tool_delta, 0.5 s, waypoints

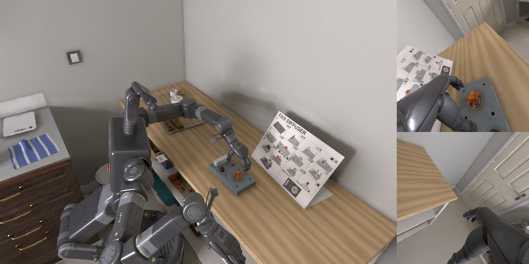R 80 850 477, 0 100 0, 87 0 -49, 96, tips 15 -12 123, 21 106 124, 4 106 125, -13 107 122, -28 104 102. L 186 931 986, 0 100 1, -78 0 63, 86, tips 15 5 124, 24 -96 125, 6 -97 125, -10 -41 64, -21 -39 60. Base. Camera 1033, -1 59 81, 100 1 0

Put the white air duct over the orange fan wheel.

R501500500t500500500 L409669497501500456498t500498500i500500500m500500500r500501502l501499499 B500500500
